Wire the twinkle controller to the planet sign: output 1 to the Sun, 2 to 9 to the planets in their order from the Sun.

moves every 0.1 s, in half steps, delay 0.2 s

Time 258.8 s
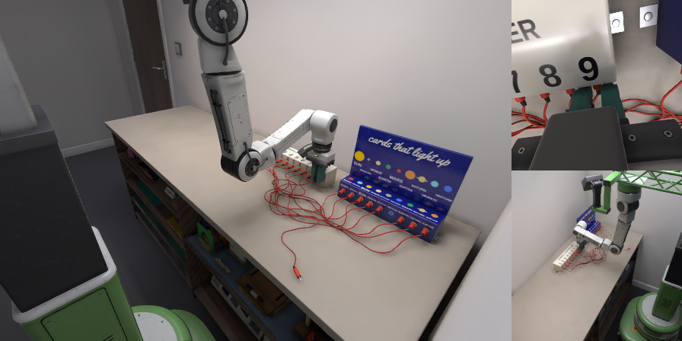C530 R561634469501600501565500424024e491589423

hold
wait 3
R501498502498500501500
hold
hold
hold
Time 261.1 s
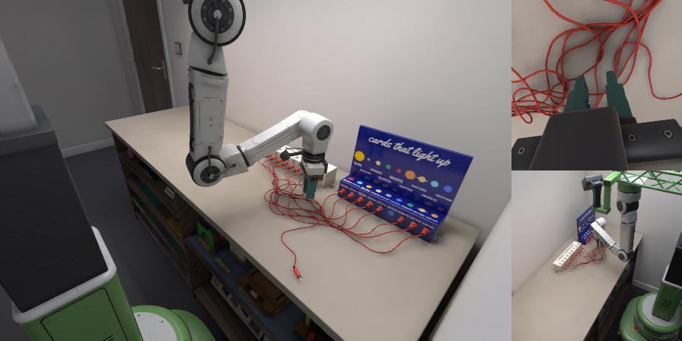C530 R544626430500600500501500400025e464588416

R481500432500538500500
R481498432500536500500
R481500432500536500500
R481500432500538500500
R481500432498538501500
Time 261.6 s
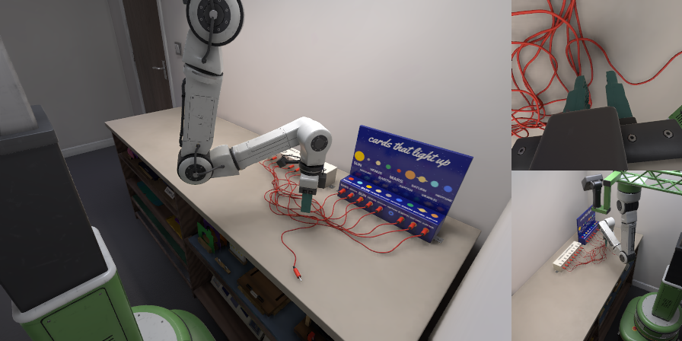C530 R540626414500600501471501404025e458587417

R481498432498536501500e498498516
R482500434500536500500
R481500432500538500500
R481500432500538500500
R481498432500536500500
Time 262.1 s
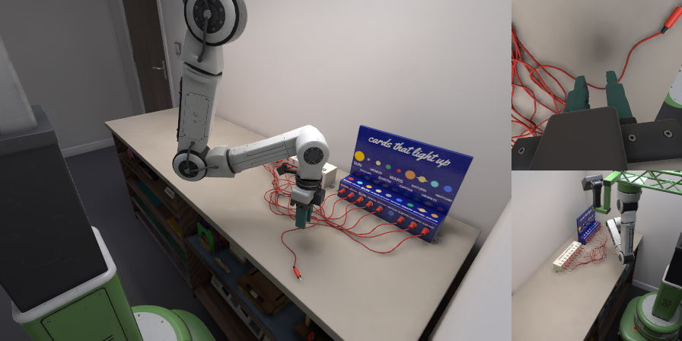C530 R535626397500600501441501420025e456586420

R481500432500536500500
R482502434498538501500
R482506434498538501500
R484520439500538500500
R487532447500536500500
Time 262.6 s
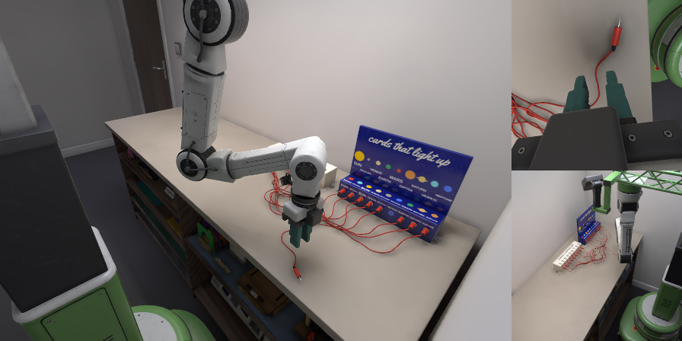C530 R530626379500600500417500444025e459587422

R492538469500530500500
R497536486500522500500
R499522498498512501500
hold
hold
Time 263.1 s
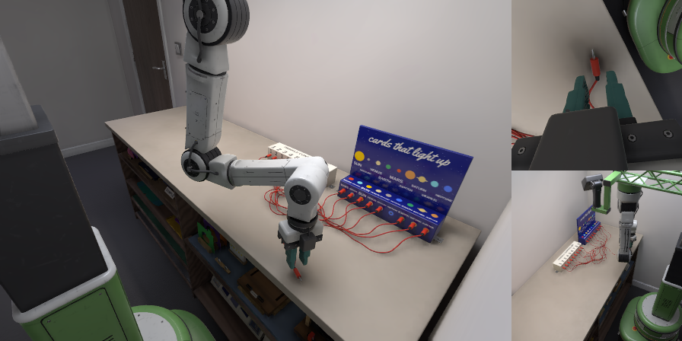C530 R527635370500600500405500469025e462588422

R500500500
hold
R500508500497500499500
R502524499492502497500
R502534499492502497500
R500534500495502498500
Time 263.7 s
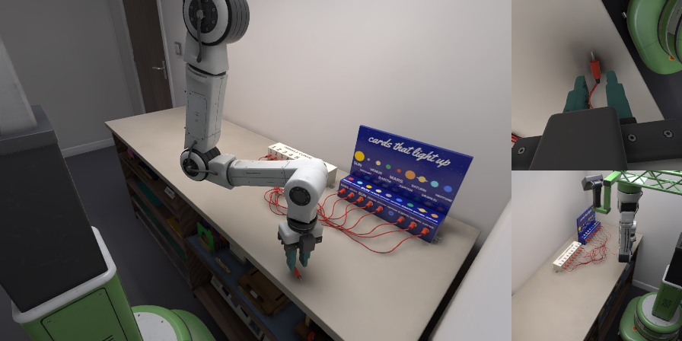C530 R528636370501600499405500469025e462588422

R500524500
R500512500
hold
hold
R500498500500500500475
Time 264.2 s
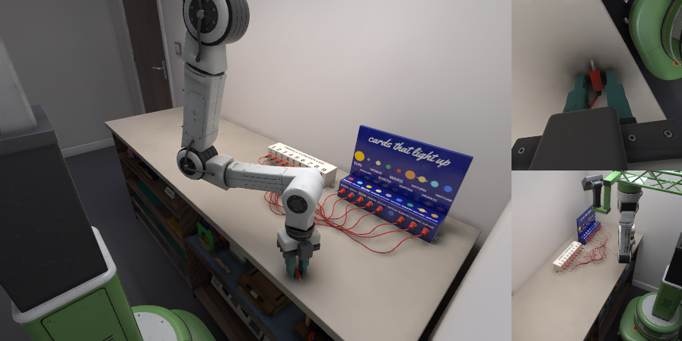C530 R528642370502600495404500470025e459587423

hold
hold
hold
hold
hold
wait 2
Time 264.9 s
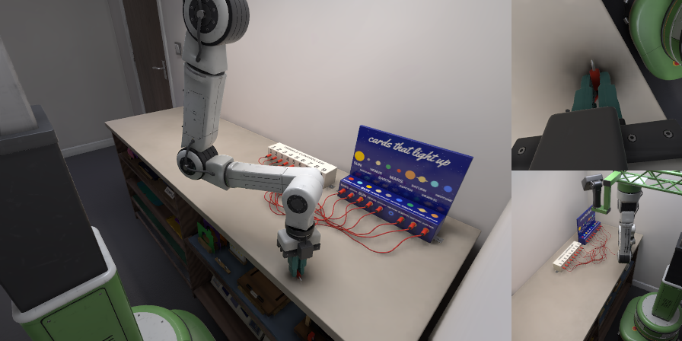C530 R528642370502600495404500470010e459587423

R500480500500498500500
R500458500500494500500
R506444504500482500500
R514444507500468500500
R528450515500462500500
R538458519500460500500
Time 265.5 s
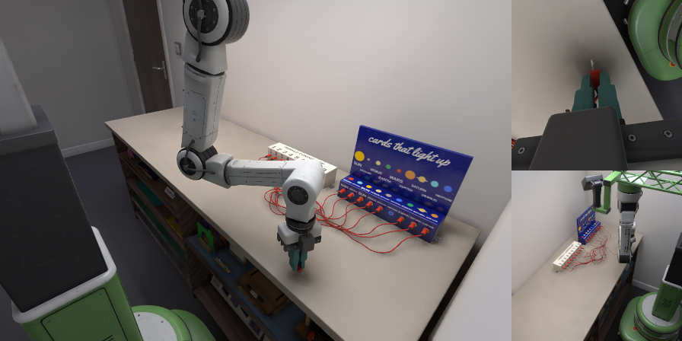C530 R529634370502600495408500462010e460587422

R545472527501460502500
R551486529500462500500
R553496530500462500500
R554498532500460500500
R554500532500460500500
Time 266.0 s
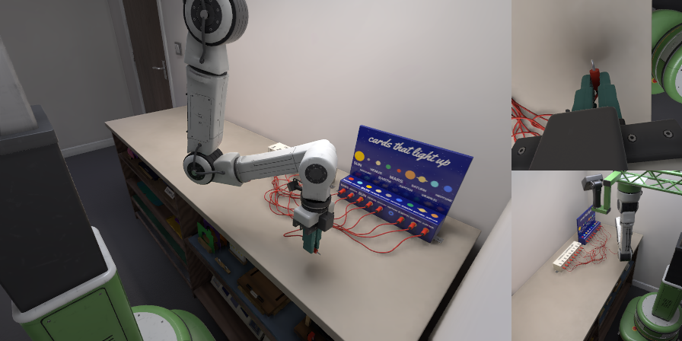C530 R538626376503600496424500434010e465588419

R553498530500462500500
R553498530500462500500
R554500532502460499500
R554500532502460499500
R553498530499462498500
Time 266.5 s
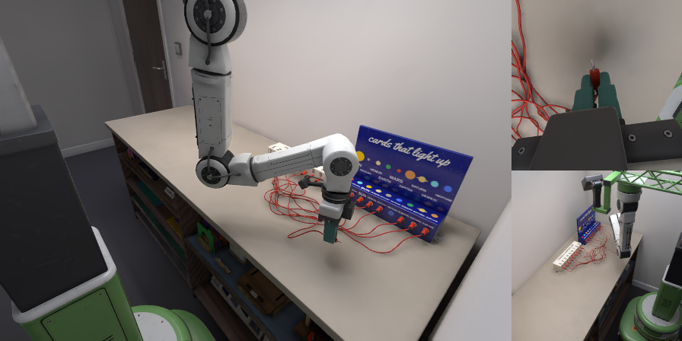C530 R554626385504600498456500410010e477590416

R553498530499462498500
R553500530500462500500
R554500532500460500500
R552498533500460500500
R552498533500462500500
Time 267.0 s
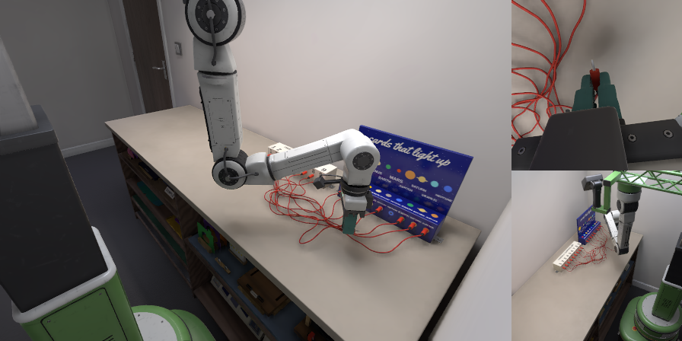C530 R567626392505600499486500401010e485589415

R553500530502462499500
R553500530501460497500
R553498530499460498500
R554500532500462500500
R551504531500462500500
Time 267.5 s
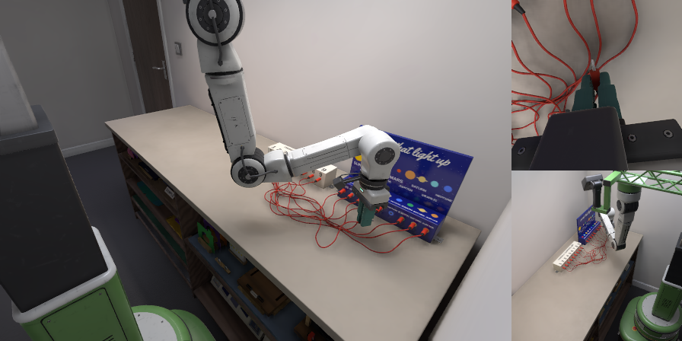C530 R581626400505600502522500402010e497588415

R551508531500462500500
R551514529500462500500
R551522529501466497500
R545528527501472497500e535488497
R535528523500482500500
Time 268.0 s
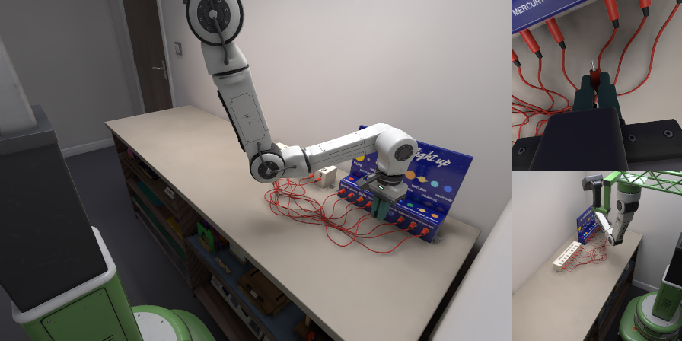C530 R596628409504600503557500418010e512584416

R525522514
R514512507
hold
hold
hold
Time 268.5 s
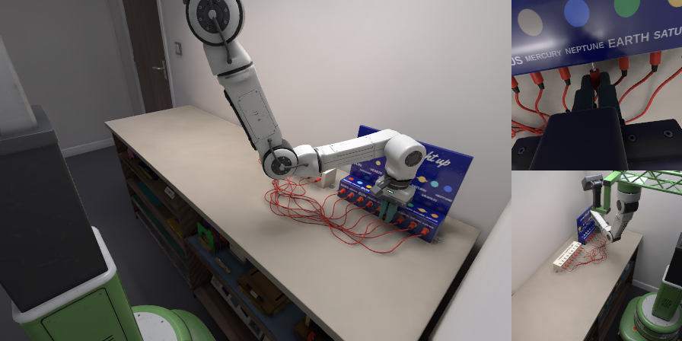C530 R603634413504600504566501425010e517582416

R504498505
R510498509
R514500514501500497500
R514500514
R520496518502500495500
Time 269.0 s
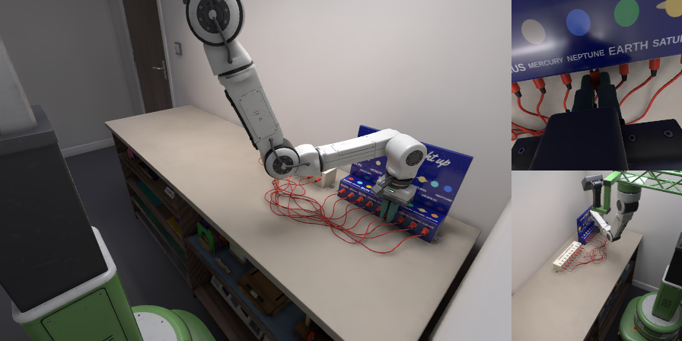C530 R604634414504600504566500425010e518582416

R523494521504500494500
R526494522506500493500
R525494520506500493500
R526492522
hold
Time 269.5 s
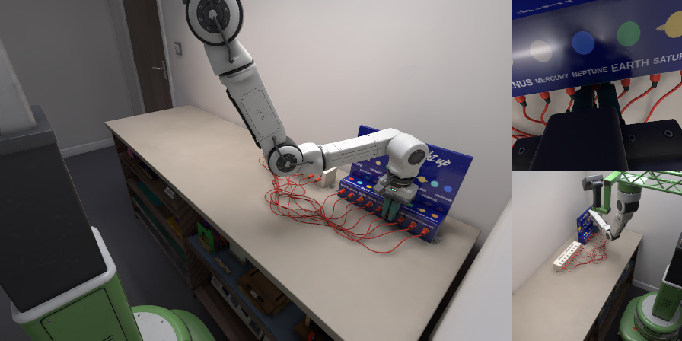C530 R607634416504600505565501424010e520581417

hold
R512496508501500493500
R499500498499500496500
R497500497499500498500
hold
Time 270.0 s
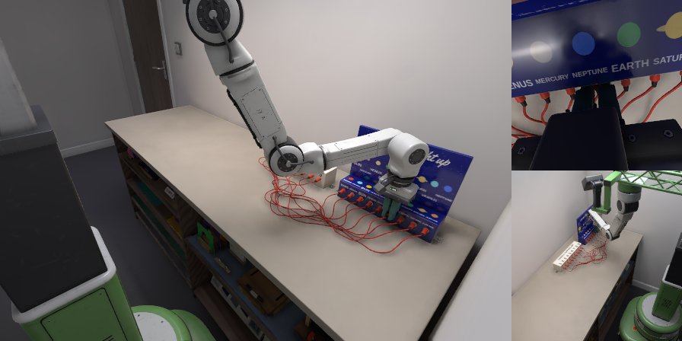C530 R607634416504600503565500424010e520581417

hold
R497500499501500502515
hold
hold
hold
hold
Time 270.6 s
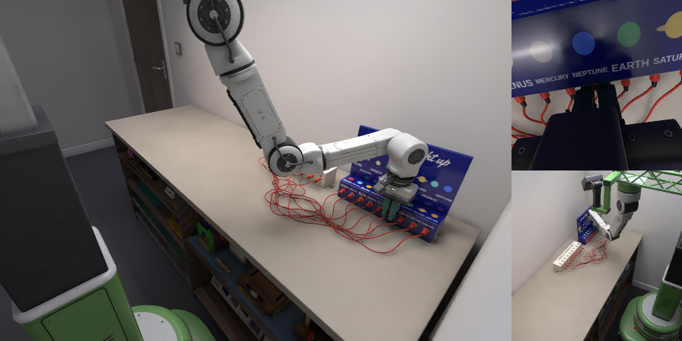C530 R607634416504600504565500424010e520581417

hold
hold
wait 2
R491488493
R481476484
R466466468499500503500
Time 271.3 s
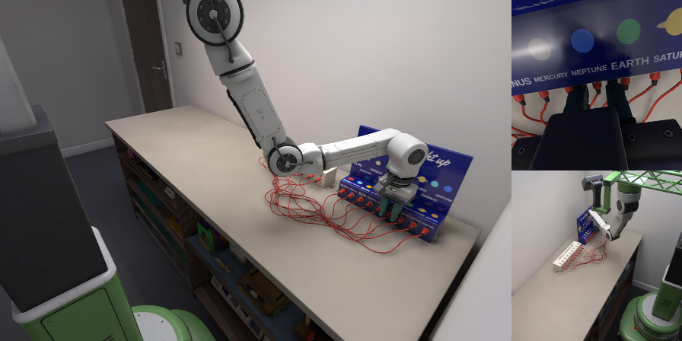C530 R606634416504600503565500424025e520581417

R452460457497500503500
R440460448497500503500
R436464444497500503500
R439472445497500503500
R446480453
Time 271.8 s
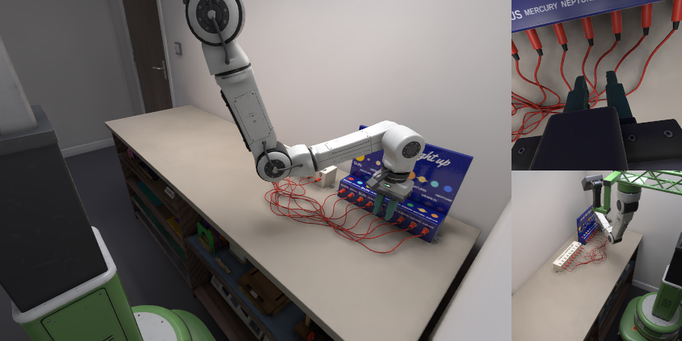C530 R593624404502600502565500424025e510585415

R460488464499500503500
R473492476499500503500
R487496488
R494498496
hold
